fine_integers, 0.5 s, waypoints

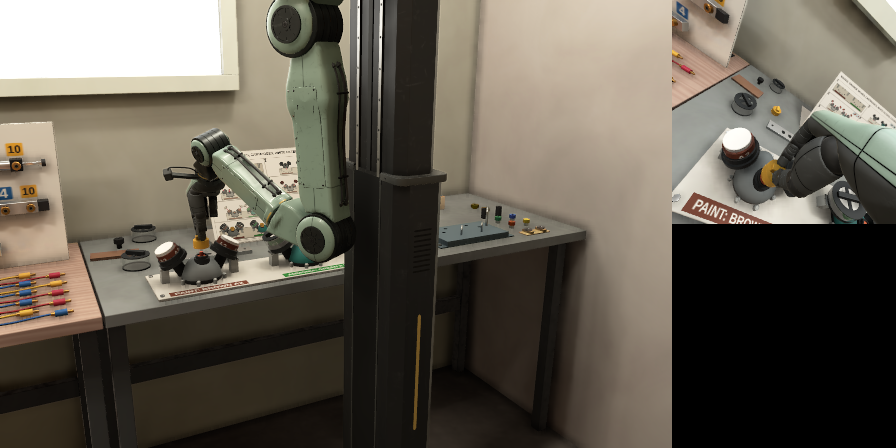R 217 -347 130, 0 0 -100, -12 -99 0, 0, tips 19 43 149, 22 69 150, 8 54 76, -14 51 68. Base. Camera 576 1116 568, -43 -86 -27, -89 45 0
21749,-34717,13000,31339,-1908,-26,0,1931,4286,14884,2154,6880,15018,843,5381,7633,-1354,5145,6756,0,0,0

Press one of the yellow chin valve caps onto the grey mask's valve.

21740,-34753,11122,31323,-1764,-161,12,2038,5190,14603,2356,5979,14812,840,5378,7615,-1349,5062,6805,-2,0,-2
